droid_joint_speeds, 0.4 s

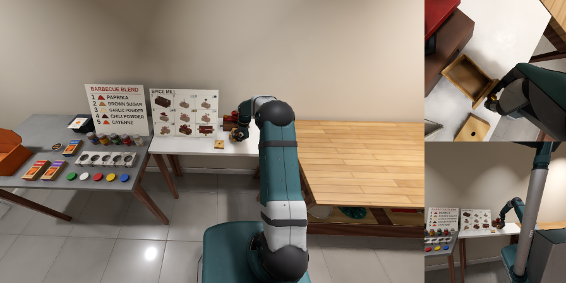R joints 0 49 79 56 102, 647 35 47, 6 59 -81, -20 -78 -59, 6, tips 15 32 124, 15 61 126, 7 45 63. Torso joints 658. Base. Head 0 49. Camera 18 173 747, 66 0 -75, 0 -100 0

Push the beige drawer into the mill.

[0.01, -0.04, 0.15, -0.32, -0.14, 1.00, 0.000, 0.000, 0.000, 0.000, 0.000, 0.000, 0.000, 0.000, 0.000, 0.000, 0.000, 0.000, 0.000, 0.00, 0.00]
